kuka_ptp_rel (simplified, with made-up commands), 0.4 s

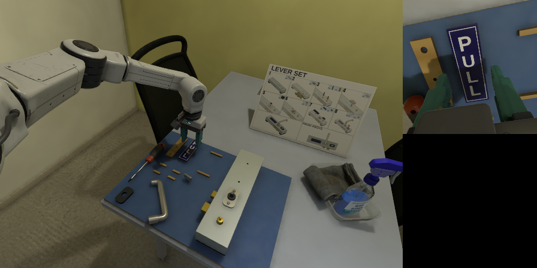R joints -2 82 114 63 -94 -65 -31, 816 -296 819, 0 0 -100, -51 -86 0, 53. Torso joints 441. Base. Camera 165 -265 1415, 76 -8 -65, -5 -100 6

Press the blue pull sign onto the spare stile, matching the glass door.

PTP_REL {A1 0.12, A2 -0.18, A3 -0.01, A4 -0.12, A5 0.12, A6 0.06, A7 -0.06}
